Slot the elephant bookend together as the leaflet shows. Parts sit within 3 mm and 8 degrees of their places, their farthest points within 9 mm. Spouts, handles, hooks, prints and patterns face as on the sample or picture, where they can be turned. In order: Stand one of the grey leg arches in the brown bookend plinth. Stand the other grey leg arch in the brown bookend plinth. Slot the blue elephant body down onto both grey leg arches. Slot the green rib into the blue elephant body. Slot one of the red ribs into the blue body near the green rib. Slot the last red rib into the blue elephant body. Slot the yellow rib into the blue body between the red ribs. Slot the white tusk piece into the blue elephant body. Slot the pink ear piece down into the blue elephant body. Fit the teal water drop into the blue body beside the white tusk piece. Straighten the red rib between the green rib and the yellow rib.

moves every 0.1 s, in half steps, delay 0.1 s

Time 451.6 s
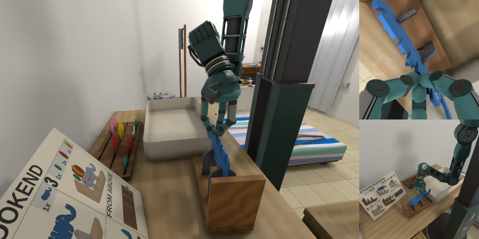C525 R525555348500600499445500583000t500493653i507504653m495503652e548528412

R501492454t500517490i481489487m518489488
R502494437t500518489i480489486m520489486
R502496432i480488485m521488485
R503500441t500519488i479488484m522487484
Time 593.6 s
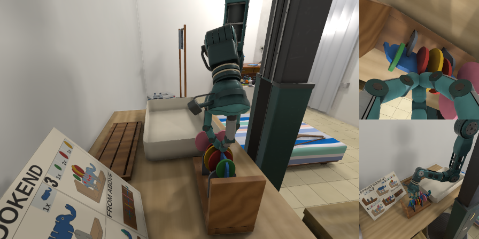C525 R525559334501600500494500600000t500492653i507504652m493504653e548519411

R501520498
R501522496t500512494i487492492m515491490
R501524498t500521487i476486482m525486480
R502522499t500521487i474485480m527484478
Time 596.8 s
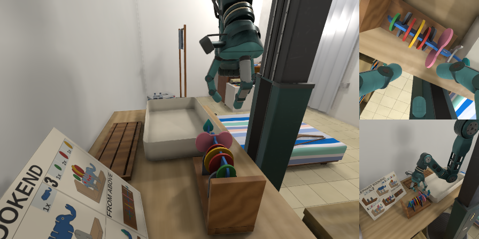C525 R531531344501600500494500600050t500466652i529517653m471517653e547518406

hold
hold
hold
hold
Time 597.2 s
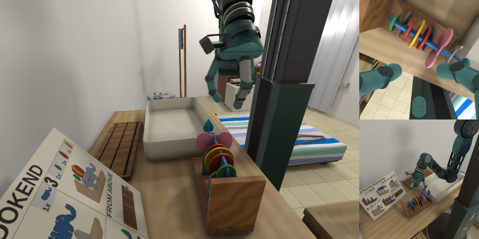C525 R531531343501600500494500600050t500466652i529517653m471517653e547518406

done
